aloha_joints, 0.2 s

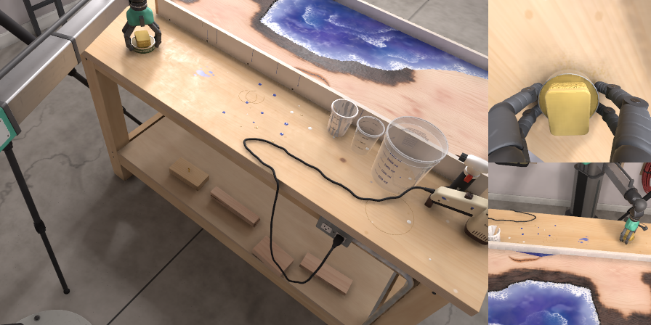R joints -65 250 275 0 -90 53, 473 911 938, 0 0 -100, 98 21 0, 79, tips 19 -48 146, 18 46 147, -18 45 147, -18 -49 147. Torso joints 855. Camera 616 -393 1870, 14 60 -79, 99 -12 9
[-1.136, 0.250, 0.275, -0.001, -1.572, 0.927, 0.62, 0.019, -0.048, 0.146, 0.018, 0.046, 0.147, -0.018, 0.045, 0.147, -0.018, -0.049, 0.147, 0.855]

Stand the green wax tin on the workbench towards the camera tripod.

[-1.136, 0.250, 0.275, -0.001, -1.572, 0.927, 0.80, 0.019, -0.061, 0.146, 0.018, 0.061, 0.147, -0.018, 0.061, 0.147, -0.018, -0.062, 0.147, 0.854]
